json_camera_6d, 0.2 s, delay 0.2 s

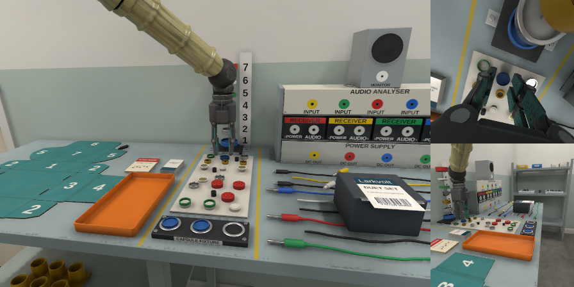R 28 14 821, 3 95 31, 99 0 -11, 33. Base. Camera 316, -3 -95 -31
{"arm": {"position": [0.028, 0.014, 0.821], "rotation": [0.106, -0.310, 0.945, 0.994, 0.001, -0.111], "gripper": 0.033}, "base": [0.000, 0.000, 0.000]}

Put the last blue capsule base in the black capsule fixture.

{"arm": {"position": [0.031, 0.024, 0.823], "rotation": [0.106, -0.310, 0.945, 0.994, 0.001, -0.111], "gripper": 0.033}, "base": [0.000, 0.000, 0.000]}
